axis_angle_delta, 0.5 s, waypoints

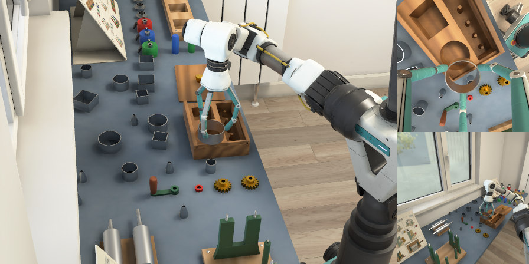R 341 -397 107, 7 5 -100, -3 100 5, 72, tips 0 -43 199, 37 21 199, -37 21 199. Base. Camera 1200 736 1287, -45 -62 -64, -83 56 3

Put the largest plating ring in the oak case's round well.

position: -2.0 -3.7 -0.6; rotation: -0.29 0.03 -0.96 1.6; gripper: 5.7; thumb: 0.0 1.1 -0.1; index: -1.5 -1.1 -0.3; middle: 1.5 -1.0 -0.3
base: 0.0 0.0 0.0
